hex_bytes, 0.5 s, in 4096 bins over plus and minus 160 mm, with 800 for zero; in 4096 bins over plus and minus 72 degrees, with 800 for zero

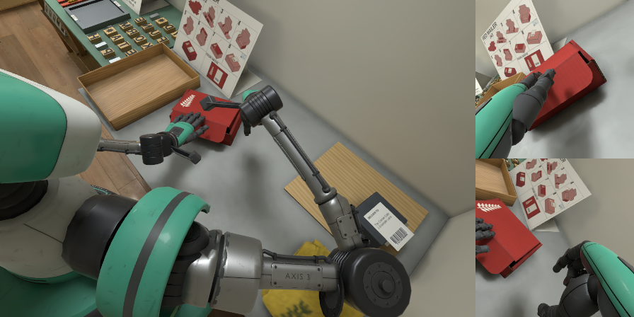R 49 512 435, 0 100 8, 7 -8 99, 33, tips 15 13 124, 15 80 125, 6 44 74, -10 40 66, -22 39 59. L -126 667 460, 8 98 20, -31 21 -93, 30, tips 55 -104 74, 27 -143 97, 4 -154 102, -18 -145 97, -40 -123 85. Base. Camera 734, 4 85 52, 100 -4 0

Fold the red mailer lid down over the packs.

800800800800800800A6C80080080080080080080080080080080080080080080079F6145D57A8809828B2C80080080080080080080380F805800800800800800800800800800
